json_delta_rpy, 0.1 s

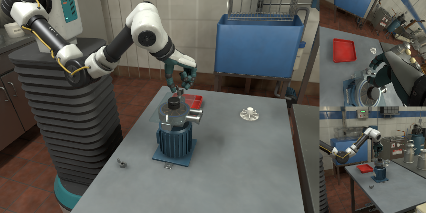R 596 -247 208, 0 0 -100, 68 74 0, 28, tips 15 25 124, 23 68 125, 7 68 125, -10 40 66, -22 39 59. Base. Camera 745 -889 552, -27 80 -53, 96 29 -6

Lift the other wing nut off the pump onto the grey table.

{"arm": {"position": {"x": -0.4, "y": 0.5, "z": -2.0}, "grip": 0.20}}
